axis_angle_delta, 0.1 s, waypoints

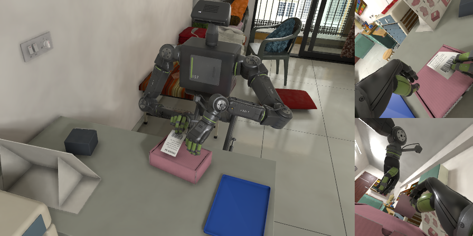R 443 7 925, 97 14 -22, 23 -4 97, 0, tips 15 44 122, 22 54 124, 6 54 124, -10 43 56, -22 42 51. L 514 104 922, -8 -4 -100, -91 42 6, 8, tips 15 -35 125, 21 -58 125, 4 -58 126, -12 -59 122, -28 -61 109. Base. Camera 1438 394 1703, -78 -31 -55, -39 92 3

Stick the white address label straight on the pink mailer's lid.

right position: -1.0 1.2 -3.5; rotation: -0.39 -0.81 0.43 1.0; thumb: 0.2 1.4 -0.6; index: -0.1 -0.7 -0.3; middle: 0.0 -0.8 -0.4; ring: 0.0 -0.1 0.0; little: 0.0 0.0 0.0
left position: -0.1 -7.6 -2.0; rotation: 0.63 0.24 -0.74 0.1; gripper: 0.8; thumb: 0.0 0.0 0.0; index: 0.0 0.0 0.1; middle: 0.0 0.0 0.0; ring: 0.0 0.0 0.0; little: 0.0 0.0 0.0
base: 0.0 0.0 0.0
